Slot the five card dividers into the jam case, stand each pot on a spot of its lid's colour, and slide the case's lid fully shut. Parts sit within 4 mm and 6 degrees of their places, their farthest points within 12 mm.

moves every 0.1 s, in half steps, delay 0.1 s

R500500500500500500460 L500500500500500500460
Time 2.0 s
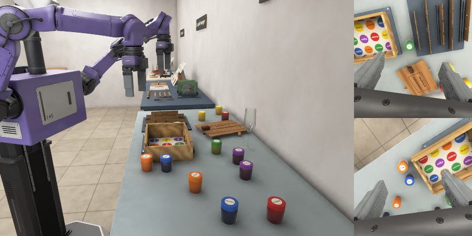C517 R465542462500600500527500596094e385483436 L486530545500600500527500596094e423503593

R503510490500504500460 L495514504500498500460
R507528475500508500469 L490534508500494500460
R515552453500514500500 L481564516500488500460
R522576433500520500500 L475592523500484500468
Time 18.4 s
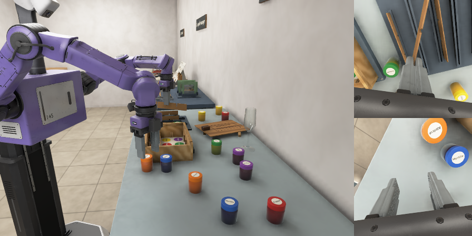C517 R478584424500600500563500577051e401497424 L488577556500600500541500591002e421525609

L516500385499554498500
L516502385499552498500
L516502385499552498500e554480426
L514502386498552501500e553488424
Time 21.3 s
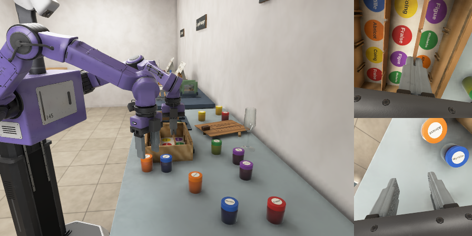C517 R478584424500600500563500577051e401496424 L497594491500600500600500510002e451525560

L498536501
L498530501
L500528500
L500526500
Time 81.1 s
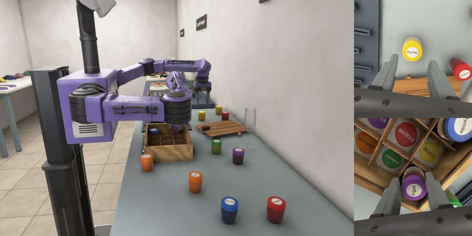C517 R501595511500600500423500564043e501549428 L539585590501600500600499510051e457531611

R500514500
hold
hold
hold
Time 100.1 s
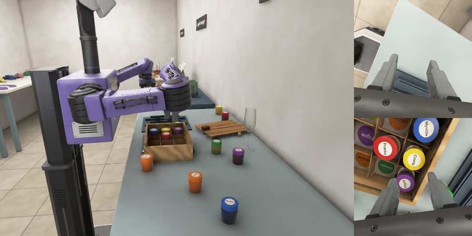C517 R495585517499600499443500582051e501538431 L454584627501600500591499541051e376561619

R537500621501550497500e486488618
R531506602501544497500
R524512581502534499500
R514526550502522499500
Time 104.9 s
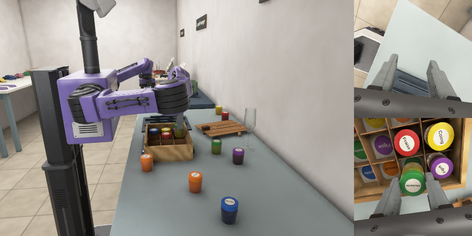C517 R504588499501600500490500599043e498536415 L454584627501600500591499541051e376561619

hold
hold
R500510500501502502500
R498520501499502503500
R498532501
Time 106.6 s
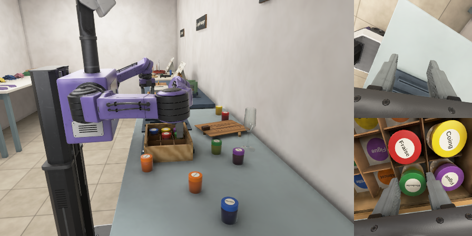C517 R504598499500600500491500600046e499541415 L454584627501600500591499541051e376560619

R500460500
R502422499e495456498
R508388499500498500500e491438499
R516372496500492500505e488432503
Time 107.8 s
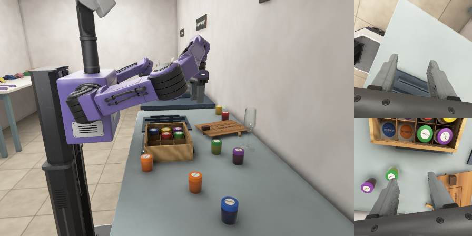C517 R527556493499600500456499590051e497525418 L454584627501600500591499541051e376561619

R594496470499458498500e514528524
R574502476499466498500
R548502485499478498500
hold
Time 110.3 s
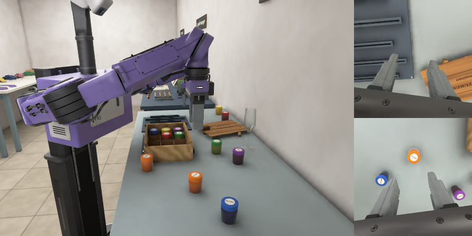C517 R515556411500600500492500600051e442529381 L520584575500600500598500483051e451560612

R502500504
hold
hold
L499500498
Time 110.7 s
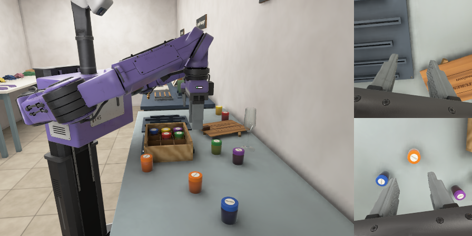C517 R515556412500600500491500600051e443529381 L520584576500600499599499483051e450560612

hold
hold
R500524500 L521502504
R501552502 L547504509
R501588502e500560485 L580508517
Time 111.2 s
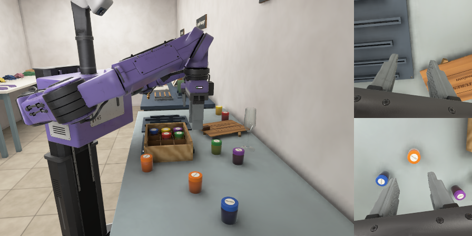C517 R515557412500600500491500600051e443531380 L521585576501600499599499483051e452560612

R503614501e497580482 L608512521
R503632501500498500500e495592483 L625516525
R502636504e493592488 L632516528e563480490
R502622504e493582494 L635514529
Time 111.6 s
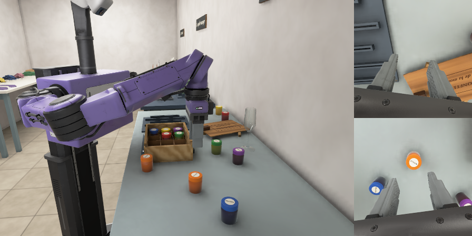C517 R515572412500600500491500600051e442540378 L535586579500600499599500483051e462558611

R499600503 L638514530502498499500
R501564502 L638512530
L633514530
R500512500 L616510526
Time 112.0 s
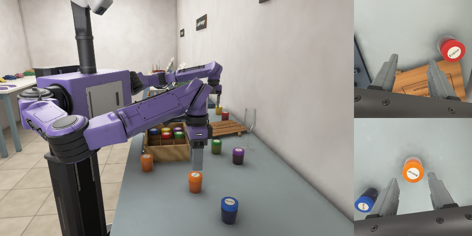C517 R516590413500600500491500600051e441552377 L559589584498600499599501483051e481546605

L594508520
L562504514
hold
hold
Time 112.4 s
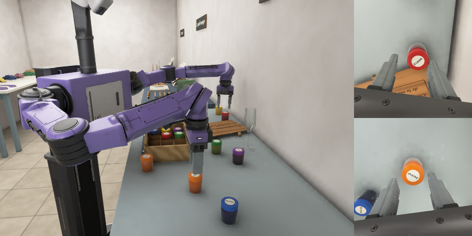C517 R516591413500600500490500600051e441552377 L573591587499600500599501484051e490539598

L504500500501500497500
hold
hold
R500510500
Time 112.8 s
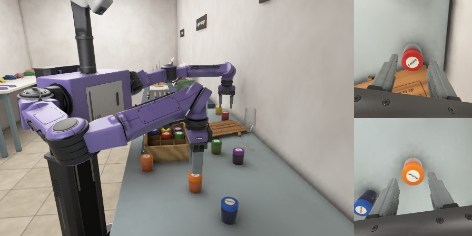C517 R516591413500600500490500600051e441552377 L574591588500600500599500484051e490539598

R500522500
R500534500
R500538500
R500538500502500499500
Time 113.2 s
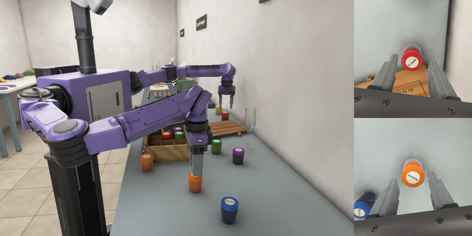C517 R516594413500600500490500600051e441554377 L574591588500600500599500484051e490539598

R500532500e496524500
R500520500e498520501
R500512500
R500504500
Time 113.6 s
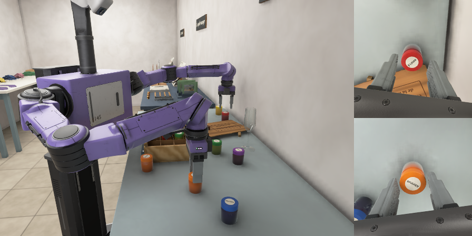C517 R516599413500600500490500600051e441557377 L574591588500600500599500484051e490540598

R500500500500500500490
hold
hold
hold
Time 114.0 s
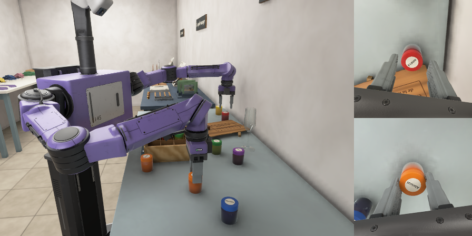C517 R516599413500600500490500600043e441558377 L574591588500600500599500484051e490540598

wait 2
R493474514
R486448529
R475420551e509450501
R466406570e513442505
R459402586
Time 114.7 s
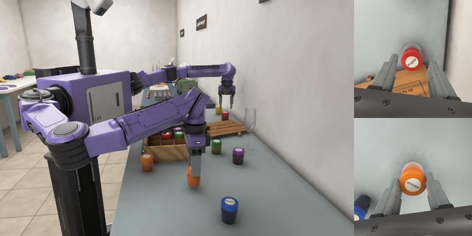C517 R514593416500600500490500600043e441553377 L574591587500600500599500484051e490540598

R453410597
R447432608
R442454617e521452524
R438474624e525466531
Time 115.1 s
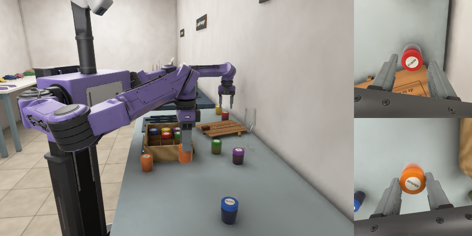C517 R506578433501600500490500600043e444541380 L574591587500600500599500484051e490540598

R438488629e530474537
R439494631e537474548
R439498631e540476555
R438500629e539476560
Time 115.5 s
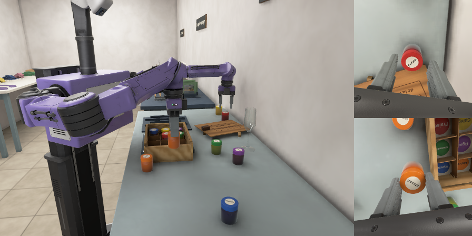C517 R498576451501600500490500600042e448538385 L574591588500600500599500484051e490540598

R436500630e541476568
R438498629e539472575
R438498629e538472584
R439500626e536474587
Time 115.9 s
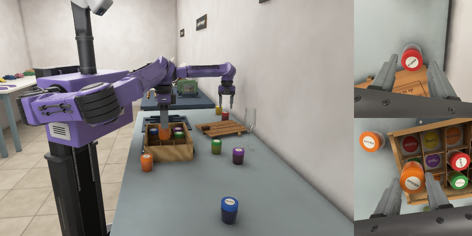C517 R487576474500600500490500600042e456532398 L574591587500600500599500484051e490540598

R441500621e532478589
R450500600e525484576
R461500579
R476504547
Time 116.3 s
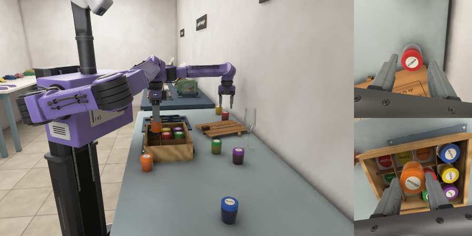C517 R478576492500600500490500600042e460529411 L574591588500600500599500484051e490540598

R488512524
R497532508
R499552503e507538497
R500562500e508544499
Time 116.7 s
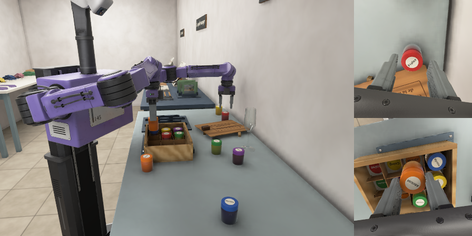C517 R475578496500600500490500600042e461529414 L574591588500600500599500484051e490540598

R499560498e507544495
R499540498
hold
hold
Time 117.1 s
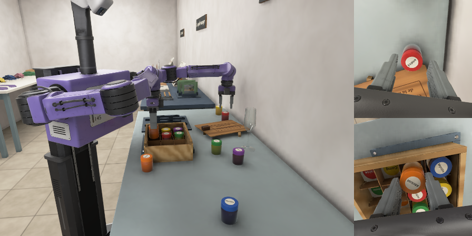C517 R476587496500600500490500600042e462536413 L574591588500600500599500484051e490540598

R500502500
hold
hold
R500512500
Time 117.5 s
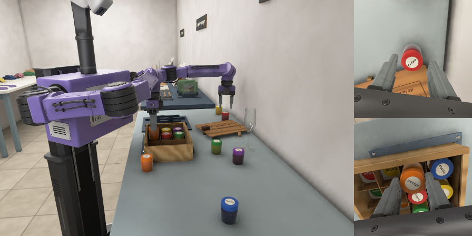C517 R475588496500600500490500600042e462536413 L574591588500600500599500484051e490540598

R498524501
R498534501
R498536501
R500532500e502524499
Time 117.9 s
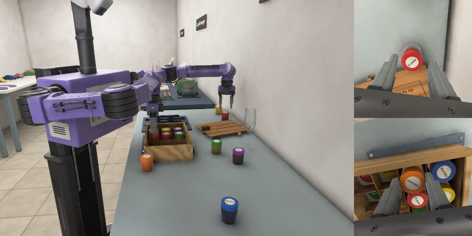C517 R475593496500600500490500600042e462539413 L574591588500600500599500484051e490540598

R499526498e502524499
R499518498
hold
hold
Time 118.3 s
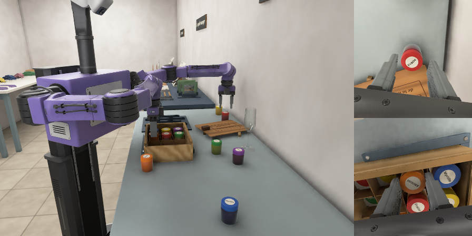C517 R475596496500600500490500600042e463542413 L574591587500600500599500484051e490539598

hold
hold
R500500500498500501503
hold
R500482500 L500504500
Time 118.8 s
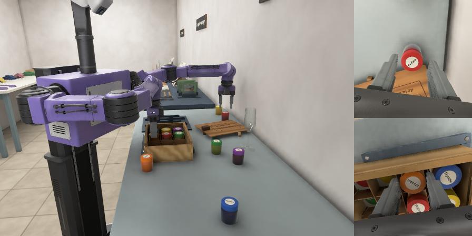C517 R475596496500600500490500600045e463542413 L574591588500600500599500484051e490539598

R500450500 L498516501
R501432497e495456498 L498526501
R501436493e493462494 L497534499
R510456477500504500506e491480478 L500536500
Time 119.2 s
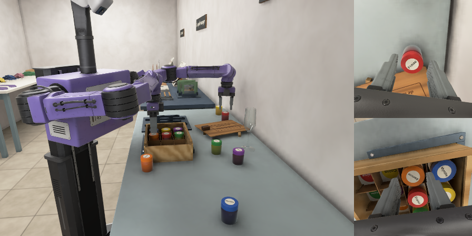C517 R476588496500600500490500600045e462536413 L574594588500600500599500484051e490540598

R523476452500510500500e486488460 L499534498
R539490421500516500500e480498439 L500528500
R550496395500520500500e471506419
R559500379500522500500e464510411 L499508498500500500489
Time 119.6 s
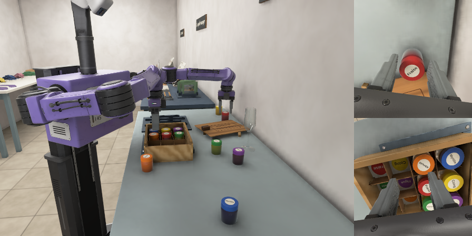C517 R481585486500600500497500600051e459535405 L574599588500600500599500484051e490541598

R560500372500524500500e460514413 L499502498
R561502369500526500500e455510417
R563500368500526500500e454508424 L500500500
R563500368498526501500e456510434
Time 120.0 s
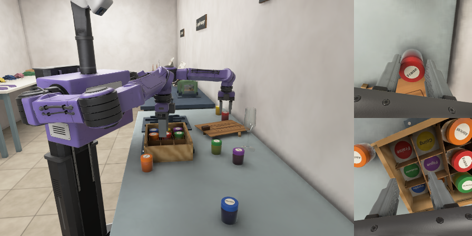C517 R489585469500600500509500600051e455537394 L574599587500600500599500484043e490541598

R565500368498526501500e456510440
R563500368498526501500e459514448
R563500368499526498500e466512458
R563500368499526498500e468510463
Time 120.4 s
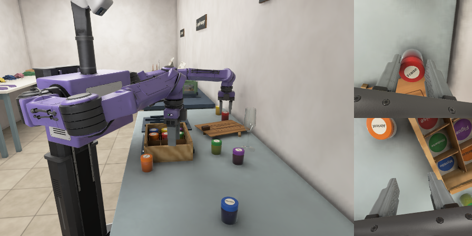C517 R500585448500600500523500597051e448538384 L574599588500600500599500484043e490541598

R563500368499526498500e473510470
R563500368498524501500e481508480
R563500368498524501500e482508483
R563502368498526501500e493510492
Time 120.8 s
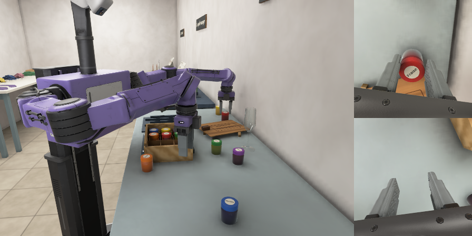C517 R512585425500600500538500593051e443541378 L574599588500600500599500484043e490541598

R563502368499526498500
R563500368499526498500
R563500368499526498500e513504512
R562498371499526498500e522504521
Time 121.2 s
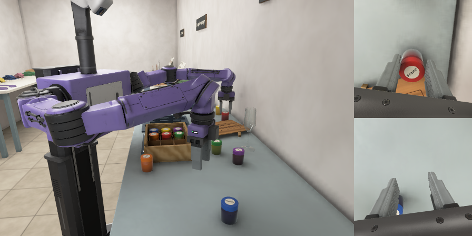C517 R521585407500600500549500587051e442541378 L574599588500600500599500484043e490541598

R563500373497524499500e536504535
R556502389497522499500
R545508410497518499500
R530520440499512498500
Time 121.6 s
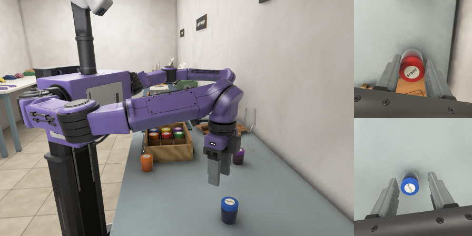C517 R530585387499600500560500580051e447542383 L574599587500600500599500484043e490541598

R517532467
R507534486
hold
hold
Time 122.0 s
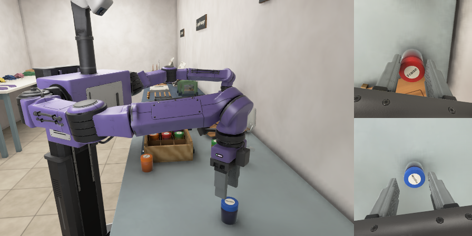C517 R533590381500600500563500577051e450543386 L574599587500600500599500484043e490541598

hold
R501500502
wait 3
L500474500
L499444498
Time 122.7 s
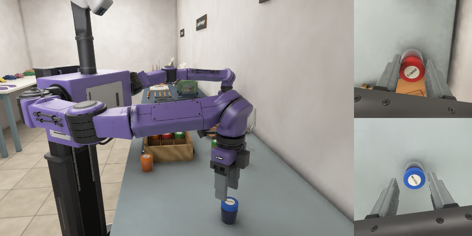C517 R533591381500600500563500577051e450544386 L574599587500600500599500484043e490541598

L492408490
L482386477500502500500
L461386453500506500500
L443400430500510500500
